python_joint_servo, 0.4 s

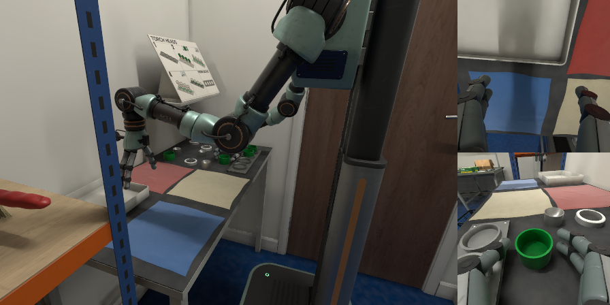R joints 10 23 46 93 -88 -31, 426 -242 778, 13 92 -36, 99 -14 0, 72, tips 0 -45 145, 12 44 147, -12 44 147. L joints 25 0 82 0 -106 90, 544 237 875, 0 0 -100, 0 -100 0, 126, tips 0 75 145, 12 -74 147, -12 -74 147. Torso joints 780. Base. Camera 58 830 1216, 29 -89 -34, -95 -32 3
right.servo_j([0.175, 0.404, 0.809, 1.625, -1.536, -0.550])
right.gripper.move(0.072)
right.move_thumb(0.000, -0.045, 0.145)
right.move_index(0.012, 0.044, 0.147)
right.move_middle(-0.012, 0.044, 0.147)
left.servo_j([0.431, 0.000, 1.425, -0.001, -1.856, 1.571])
left.gripper.move(0.126)
left.move_thumb(0.000, 0.075, 0.145)
left.move_index(0.012, -0.074, 0.147)
left.move_middle(-0.012, -0.074, 0.147)
torso.move(0.780)
base.move(0.000, 0.000, 0.000)

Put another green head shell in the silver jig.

right.servo_j([0.065, 0.426, 1.134, 1.443, -1.445, -0.310])
